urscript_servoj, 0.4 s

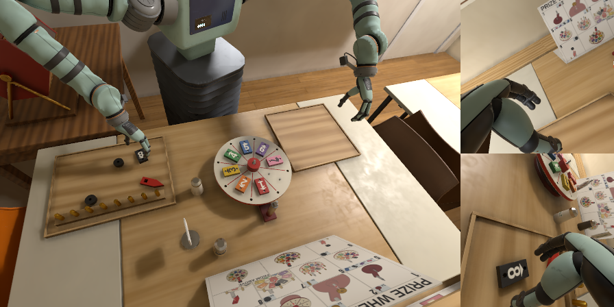R joints 59 118 -113 136 -5 -22 84, 250 -429 64, -5 -22 -97, 90 42 -14, 66, tips 12 0 105, 18 79 106, 3 79 106. L joints 96 64 -99 86 -89 32 -157, 622 192 192, -7 -29 -96, -97 25 -1, 57, tips 13 -4 104, 18 -74 105, 4 -74 105. Torso joints 218. Base. Camera 765 -479 706, -40 39 -83, 62 78 7
servoj([1.0276, 2.0567, -1.9721, 2.3752, -0.0930, -0.3800, 1.4596]) # right
rq_move(46) # right
set_thumb([0.012, 0.000, 0.105]) # right
set_index([0.018, 0.079, 0.106]) # right
set_middle([0.003, 0.079, 0.106]) # right
servoj([1.6727, 1.1241, -1.7217, 1.5020, -1.5505, 0.5617, -2.7366]) # left
rq_move(73) # left
set_thumb([0.013, -0.004, 0.104]) # left
set_index([0.018, -0.074, 0.105]) # left
set_middle([0.004, -0.074, 0.105]) # left
set_torso([0.218])
set_base([0.000, 0.000, 0.0000])

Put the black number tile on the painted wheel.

servoj([1.1475, 1.9819, -2.2214, 2.3907, -0.3121, -0.7341, 2.3497]) # right
rq_move(45) # right
servoj([1.6731, 1.1237, -1.7222, 1.5017, -1.5515, 0.5617, -2.7355]) # left
rq_move(72) # left
